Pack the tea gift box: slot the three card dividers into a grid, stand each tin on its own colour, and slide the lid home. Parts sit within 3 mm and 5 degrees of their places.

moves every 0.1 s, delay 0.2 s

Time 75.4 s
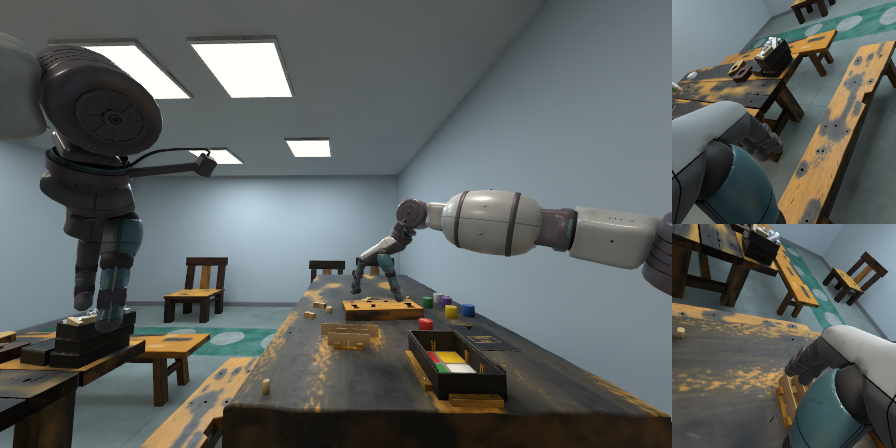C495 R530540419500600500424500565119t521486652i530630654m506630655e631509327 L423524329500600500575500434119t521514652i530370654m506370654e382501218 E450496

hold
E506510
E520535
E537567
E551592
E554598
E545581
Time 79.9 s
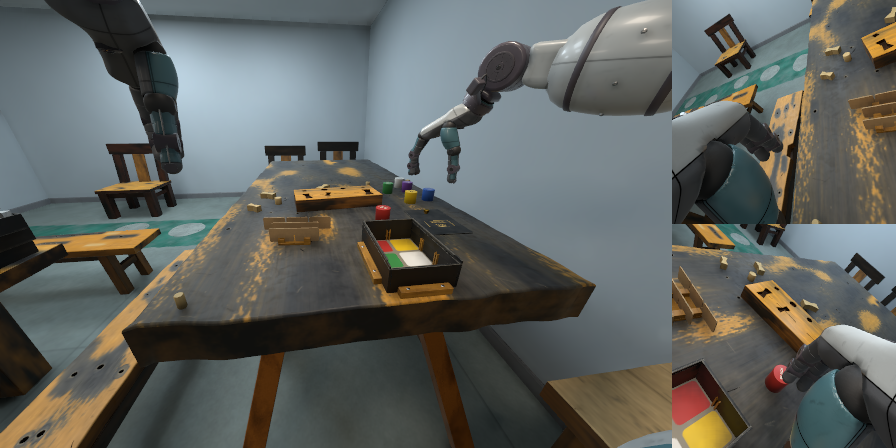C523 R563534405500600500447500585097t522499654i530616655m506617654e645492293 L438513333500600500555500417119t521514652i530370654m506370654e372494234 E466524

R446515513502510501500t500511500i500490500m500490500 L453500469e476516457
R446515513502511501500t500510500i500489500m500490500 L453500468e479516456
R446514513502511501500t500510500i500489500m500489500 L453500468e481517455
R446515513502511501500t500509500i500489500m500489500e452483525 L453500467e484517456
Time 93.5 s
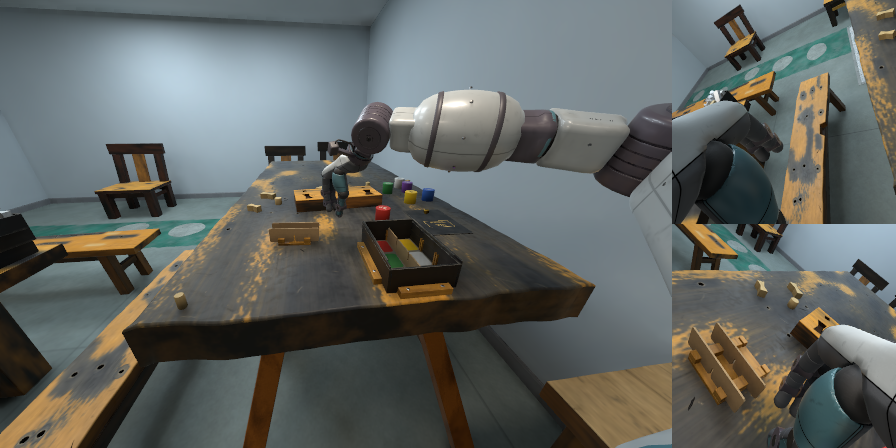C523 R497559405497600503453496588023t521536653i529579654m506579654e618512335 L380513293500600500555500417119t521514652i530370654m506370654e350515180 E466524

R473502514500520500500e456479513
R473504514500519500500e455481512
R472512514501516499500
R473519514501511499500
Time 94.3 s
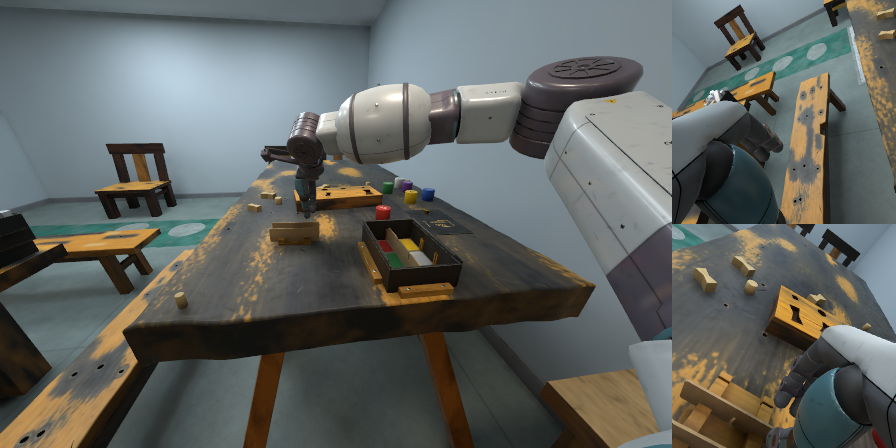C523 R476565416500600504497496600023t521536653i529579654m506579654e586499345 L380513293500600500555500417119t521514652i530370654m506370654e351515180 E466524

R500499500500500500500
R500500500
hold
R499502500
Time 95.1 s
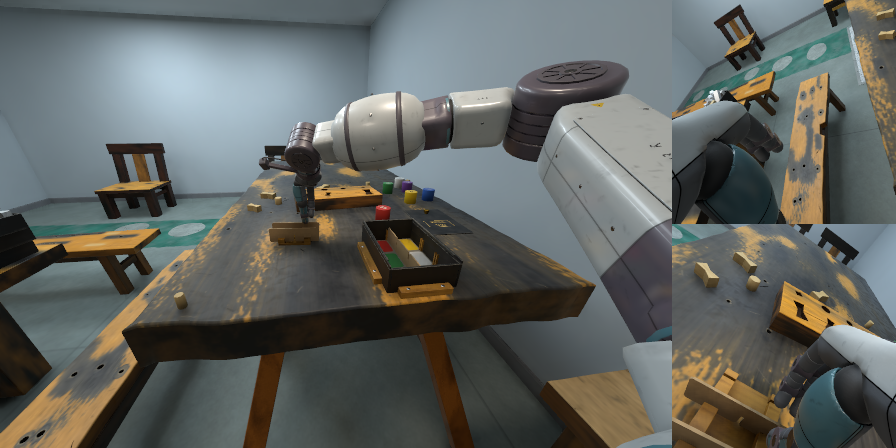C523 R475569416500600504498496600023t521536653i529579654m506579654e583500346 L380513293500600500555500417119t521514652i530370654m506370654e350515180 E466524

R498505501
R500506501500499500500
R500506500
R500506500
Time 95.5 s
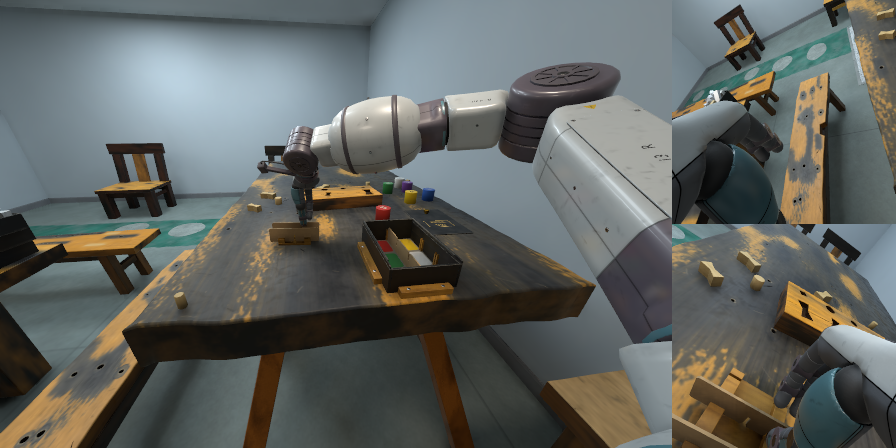C523 R473572417500600504497496600023t521536653i529579654m506579654e582500347 L380513293500600500555500417119t521514652i530370654m506370654e350515180 E466524

R500506500
R500506500
R500506500
R500504500500499500500
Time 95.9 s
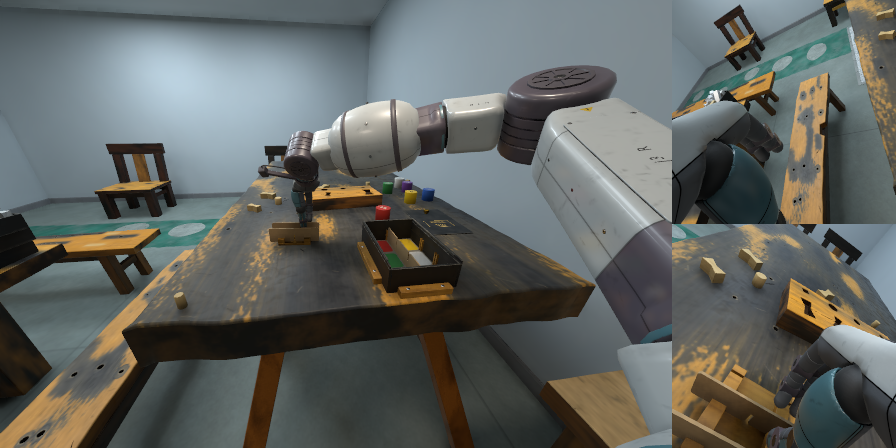C523 R473574417500600504496496600023t521536653i529579654m506579654e582501347 L380513293500600500555500417119t521514652i530370654m506370654e350515180 E466524

hold
hold
hold
Rt500502500i500499500m500497500
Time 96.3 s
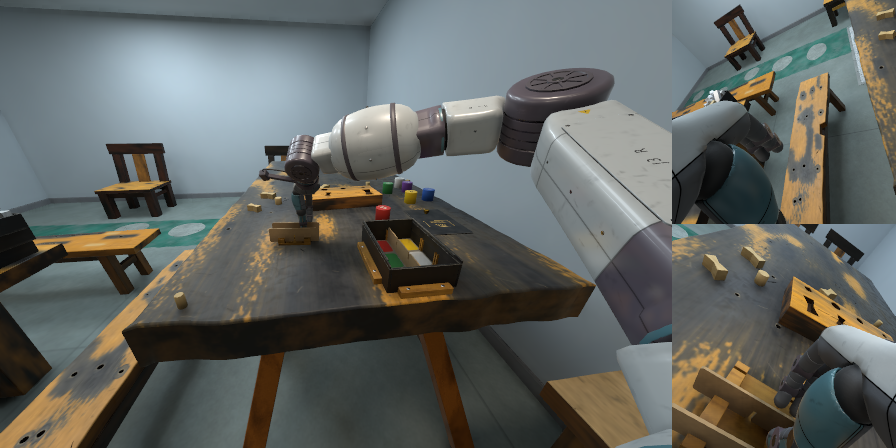C523 R473576417500600504495496600023t521536653i529579654m506579654e582502347 L380513293500600500555500417119t521514652i530370654m506370654e350515180 E466524

Rt500504500i500496500m500495500
hold
Rt500504500i500496500m500495500
Ri500496500m500495500
Rt500503500i500496500m500495500
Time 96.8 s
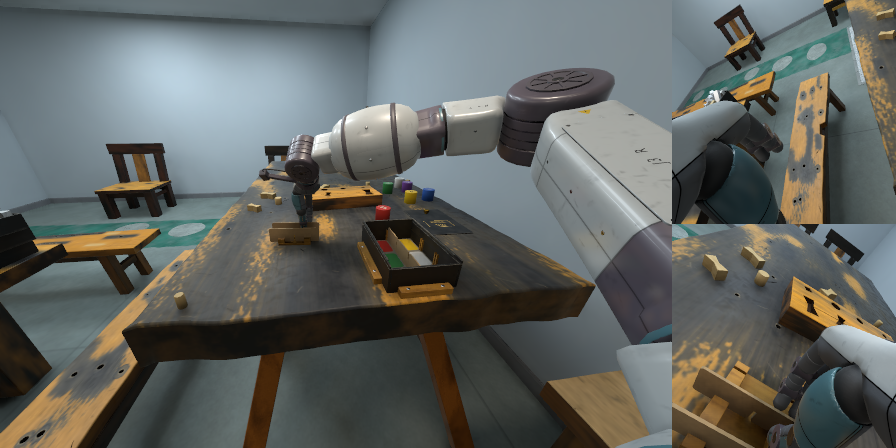C523 R473576417500600504495496600015t522540653i529576654m506575654e582502347 L380513293500600500555500417119t521514652i530370654m506370654e350515180 E466524

Rt500503500i500496500m500495500
Rt500503500i500496500m500495500
Rt500503500i500496500m500495500
Rt500503500i500496500m500500499
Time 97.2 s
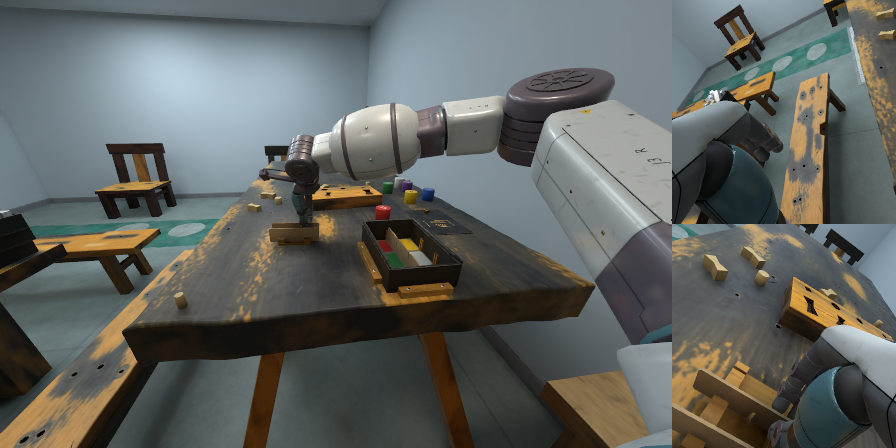C523 R473576417500600504495496600006t522544653i529571654m506568655e582502347 L380513293500600500555500417119t521514652i530370654m506370654e350515180 E466524

Rt500504500i500495500m500501499
Rt500502499i500499499m500497499
Rt501510497i500494497m500493498
Rt502518493i500489494m500491496
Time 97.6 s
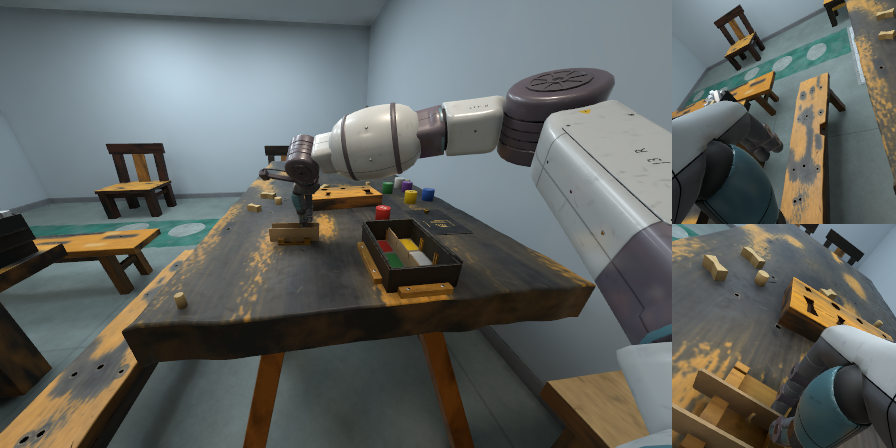C523 R473576417500600504495496600001t522546653i529567655m506568654e582502347 L380513293500600500555500417119t521514652i530370654m506370654e350515180 E466524

R500498500t502521492i500487495m500491496
R500493499t502521492
R500487499
R500482499
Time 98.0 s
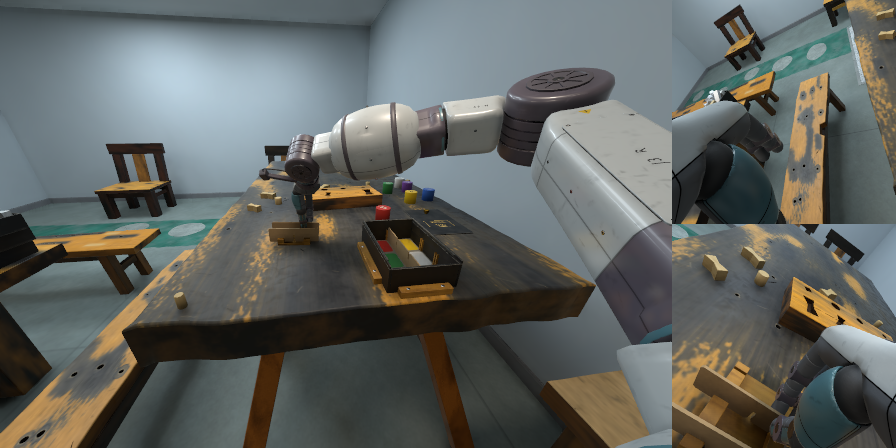C523 R474575417500600504495496600000t522548652i530566654m505565654e582502347 L380513293500600500555500417119t521514652i530370654m506370654e350515180 E466524

R500476500e502495497
R502466499e504492495
R511463497
R527470491
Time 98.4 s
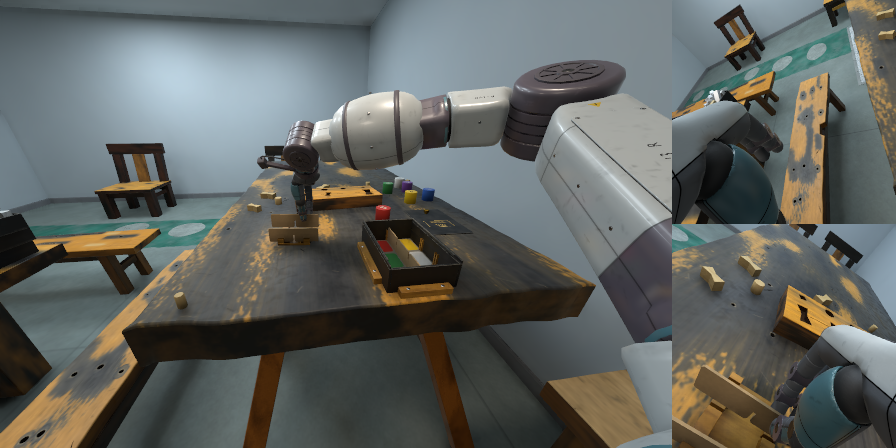C523 R474567417500600504495496600000t522547652i530565654m505565654e583500346 L380513293500600500555500417119t521514652i530370654m506370654e350515180 E466524

R543483486
R552493484500499500500
R553498484499498500500
R552502483499498500500e553524483
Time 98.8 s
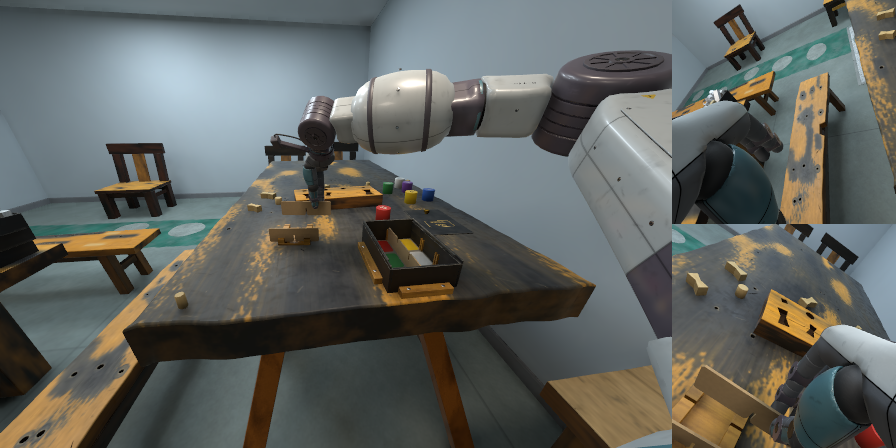C523 R486556413499600505495495600000t522547652i530565654m505565654e594498342 L380513293500600500555500417119t521514652i530370654m506370654e351515180 E466524

R551502483499497499500e552529482
R551501483499497499500
R551500483499497499500
R552501483
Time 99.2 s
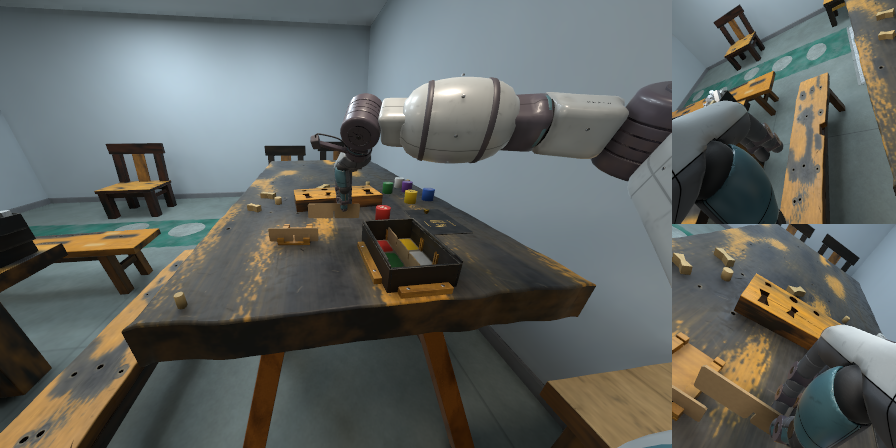C523 R508556405499600505491495600000t522547652i530565654m505565654e616507334 L380513293500600500555500417119t521514652i530370654m506370654e350515180 E466524

R552501483499498499500
R552501483499498500500
R550501484
R546501485499499499500
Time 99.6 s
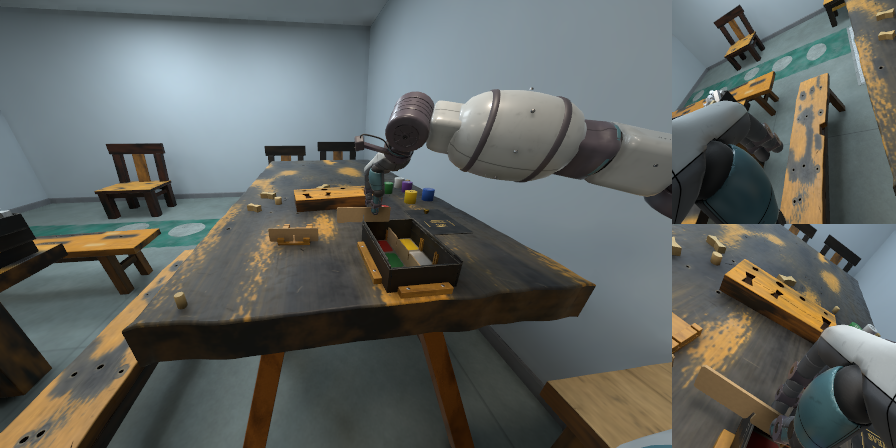C523 R529556398499600505488495599000t522547652i530565654m505565654e635522324 L380513293500600500555500417119t521514652i530370654m506370654e350515180 E466524

R539500487
R530500491
R520501495
R509501498
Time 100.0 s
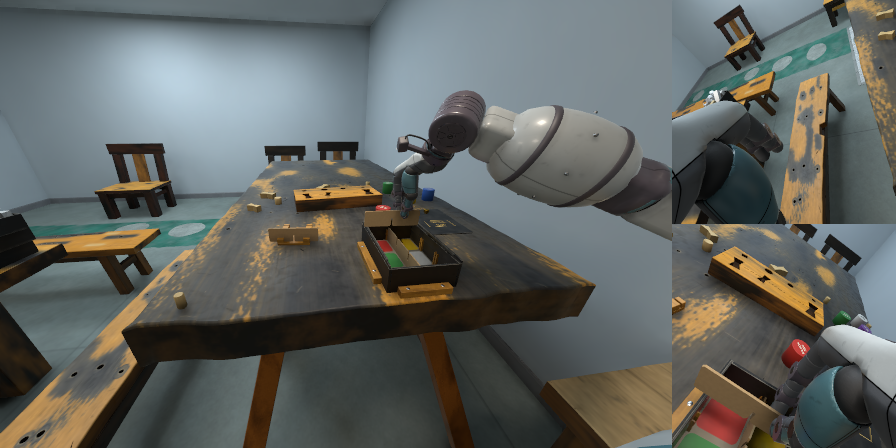C523 R547556392499600504487495599000t522547652i530565654m505565654e647542315 L380513293500600500555500417119t521514652i530370654m506370654e350515180 E466524

R502500499
hold
hold
R500503501500498500500
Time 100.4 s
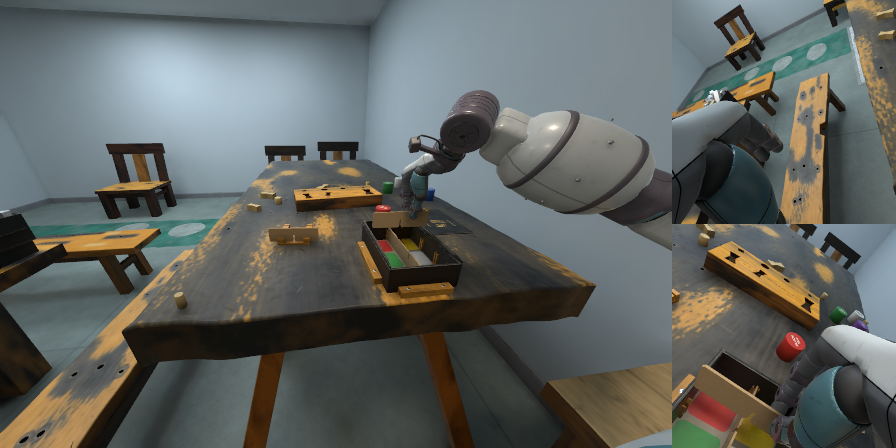C523 R551556391500600504487496599000t522547652i530565654m505565654e649547313 L380513293500600500555500417119t521514652i530370654m506370654e350515180 E466524

R499506502500496500500
R499508501
R500509500
R500512500501499500500
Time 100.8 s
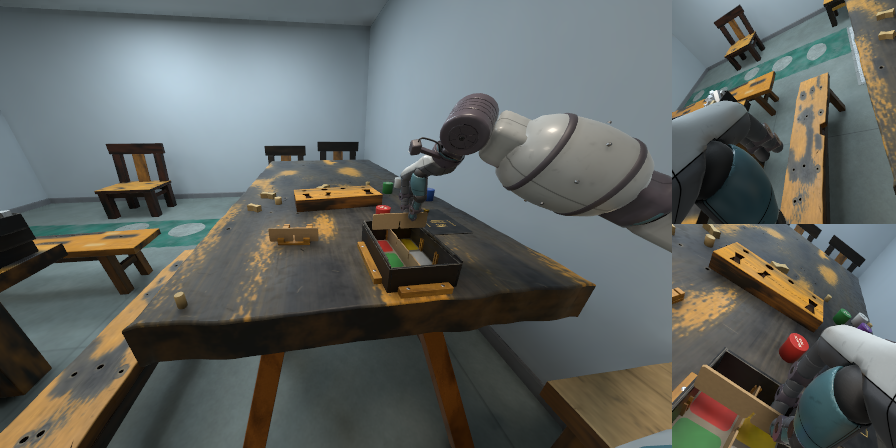C523 R550558392500600504484496599000t522547652i530565654m505565654e649548313 L380513293500600500555500417119t521514652i530370654m506370654e350515180 E466524

R500515500
R500518500
R500519500
R500519500
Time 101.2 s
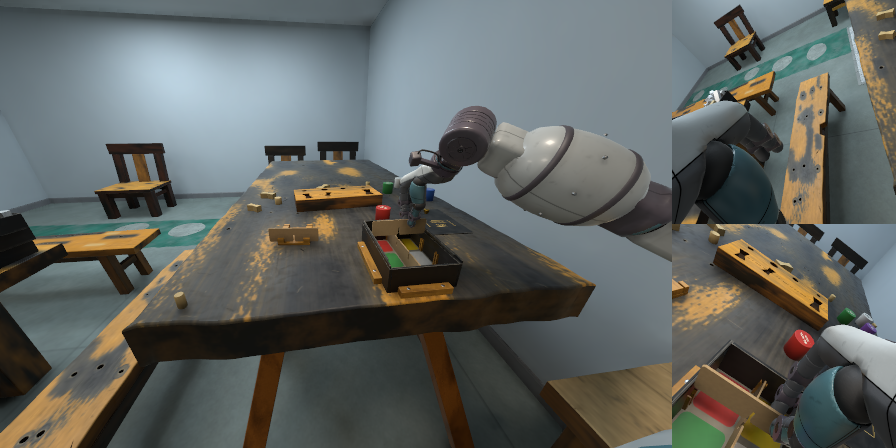C523 R550563392500600505482495598000t522547652i530565654m505565654e650551312 L380513293500600500555500417119t521514652i530370654m506370654e350515180 E466524

R500518500
R500518499
R500517500
R500515500e503501496
